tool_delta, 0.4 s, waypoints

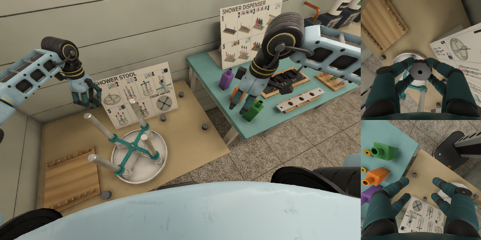R 208 373 284, 0 100 0, -55 0 -84, 44, tips 18 -30 131, 19 30 131, -19 30 131, -19 -30 131. L -384 470 361, -7 99 -15, 19 16 97, 21, tips 19 18 131, 19 -20 131, -19 -18 131, -19 19 131. Base. Camera 750, 0 87 50, 100 0 0

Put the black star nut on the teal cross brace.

R500500500500500500499t500499500i500500500m500501500r500500500 L415473427504485413485t500486495i500523491m500520492r500478491 B500500500
